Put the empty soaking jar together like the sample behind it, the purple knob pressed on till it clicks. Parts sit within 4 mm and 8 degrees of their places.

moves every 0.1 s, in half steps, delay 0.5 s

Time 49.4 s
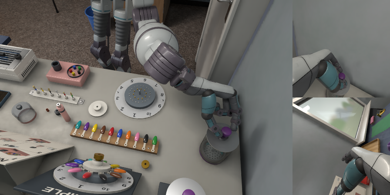C554 R339578403525495403404513475119t521486652i530630654m506630655e357634562 L556625314528570434408500461019t523470653i523415655m509445580e501627447

L467490589e490530570
L467496589
L471498578
L479498556
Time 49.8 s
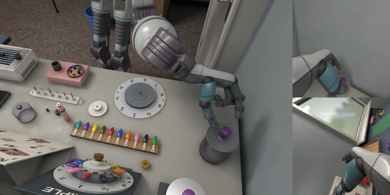C554 R339578403525495403404513475119t521486652i530630654m506630655e357634562 L553617322528570434408500461037t522482653i521403655m509446591e500629450

L487498534
L493500516
hold
hold
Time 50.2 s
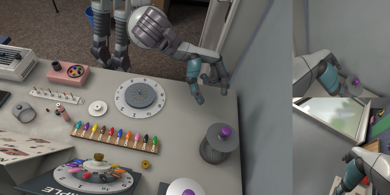C554 R339578403525495403404513475119t521486652i530630654m506630655e357634562 L547615338528569434408500462038t522482653i521402655m509445592e498634462

hold
hold
hold
hold
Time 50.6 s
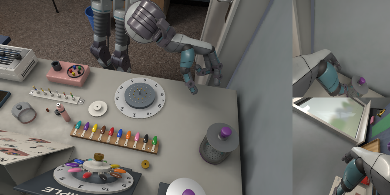C554 R339578403525495403404513475119t521486652i530630654m506630655e357634562 L545615345528570434408500461038t522482653i521402655m509445592e496636469

hold
hold
hold
hold
